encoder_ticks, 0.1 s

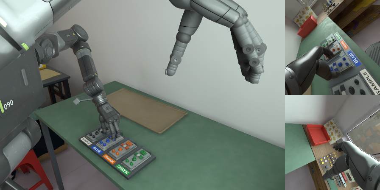R joints 116 30 -77 71 -103 93 -141, 580 -179 536, 0 -1 -100, 100 0 0, 96, tips 15 -12 123, 21 106 124, 4 106 125, -13 107 122, -28 104 102. L joints -5 88 -46 135 14 -25 48, 245 270 59, 1 -1 -100, -80 60 -2, 53, tips 16 -13 124, 24 -81 125, 7 -81 125, -10 -43 56, -22 -42 51. Torso joints 314. Base. Camera 529 -522 661, -14 88 -45, 99 14 -3
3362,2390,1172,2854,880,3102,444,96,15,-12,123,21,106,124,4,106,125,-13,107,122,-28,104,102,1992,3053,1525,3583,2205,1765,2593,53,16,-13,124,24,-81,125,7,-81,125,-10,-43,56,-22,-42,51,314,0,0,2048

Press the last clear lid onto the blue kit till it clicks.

3362,2390,1172,2854,880,3102,444,96,15,-12,123,21,106,124,4,106,125,-13,107,122,-28,104,102,1991,3053,1524,3582,2200,1766,2596,38,17,-27,123,23,-74,125,7,-74,124,-10,-43,56,-21,-42,51,314,0,0,2048
